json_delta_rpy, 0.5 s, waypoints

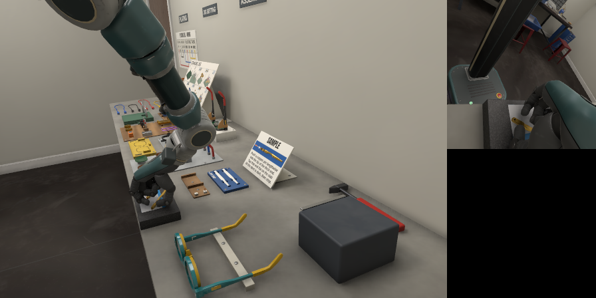R 358 -263 21, -4 5 -100, -63 77 7, 7, tips 18 31 106, 18 63 108, 7 43 72, -10 41 62, -21 40 57. Base. Camera 130 -868 382, 55 76 -35, 79 -61 -7

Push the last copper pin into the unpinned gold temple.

{"arm": {"position": {"x": 2.0, "y": -0.4, "z": 6.6}, "rotation": {"roll": -0.1, "pitch": -0.2, "yaw": -1.2}, "thumb": {"thumb_x": 0.0, "thumb_y": -0.3, "thumb_z": 0.5}, "index": {"index_x": -0.1, "index_y": 0.1, "index_z": -0.1}, "middle": {"middle_x": 0.0, "middle_y": 0.2, "middle_z": 1.4}, "ring": {"ring_x": 0.0, "ring_y": -0.6, "ring_z": 3.3}, "little": {"little_x": -0.2, "little_y": -0.3, "little_z": 2.2}}, "base": {"forward": 0.1, "left": 0.1, "turn_left": 0.0}}
